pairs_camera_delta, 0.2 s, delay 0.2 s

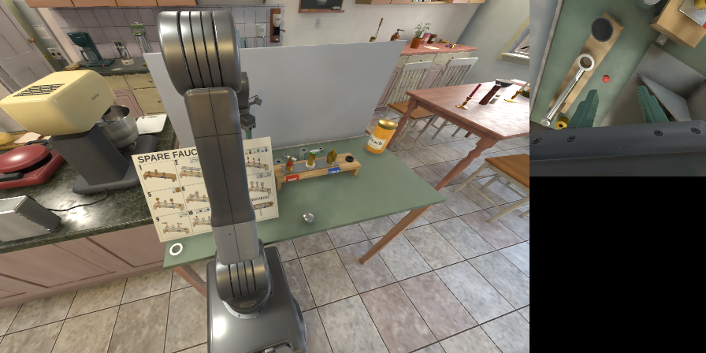R -90 -158 763, 0 70 72, 74 49 -47, 53. Base. Head -14 46. Camera 662, 0 -70 -72

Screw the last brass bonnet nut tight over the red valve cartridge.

position x=-91 y=+21 z=+21 rotation rx=-2.5 ry=-1.6 rz=+1.6 | base forward=+0 left=+0 turn_left=+0.0
